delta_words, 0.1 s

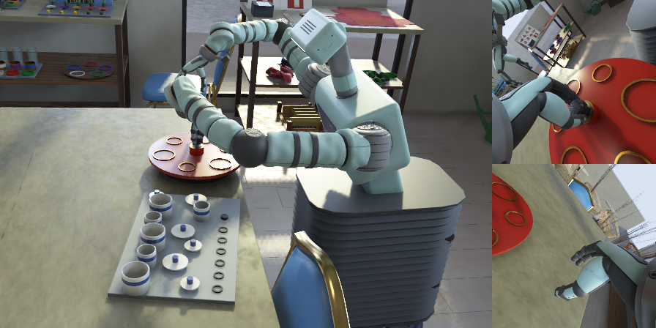R -140 615 1635, 0 100 0, -97 0 -24, 57, tips 13 4 105, 17 74 105, 3 74 105. L -99 673 1377, 0 100 0, -27 0 -96, 24, tips 11 -21 104, 18 -58 105, 4 -57 105. Base. Camera 765, 3 48 88, 100 -7 0

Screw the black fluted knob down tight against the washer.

R near 1 open 1t500499500i500500500m500500500 L right 1 cw 10 close 14t501493498i499506499m500503500 B500500500
